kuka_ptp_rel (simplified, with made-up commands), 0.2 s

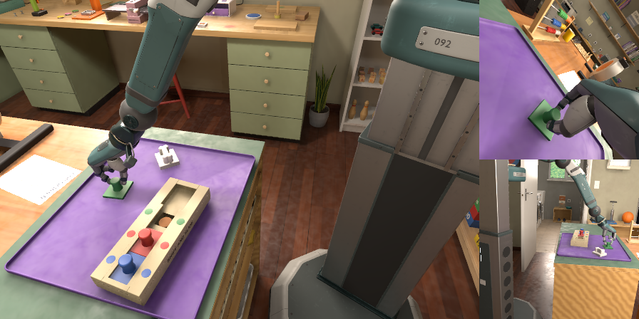R joints 65 92 57 -7 -9, 354 -598 37, -7 -6 -100, 54 -84 1, 10, tips 15 27 124, 16 62 126, 6 44 68. Torso joints 877. Base. Camera 597 4 568, -60 -48 -64, -61 80 -2

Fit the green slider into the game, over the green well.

PTP_REL {A1 0.50, A2 0.04, A3 0.06, A4 0.22, A5 9.49}
GRIP(0.0)
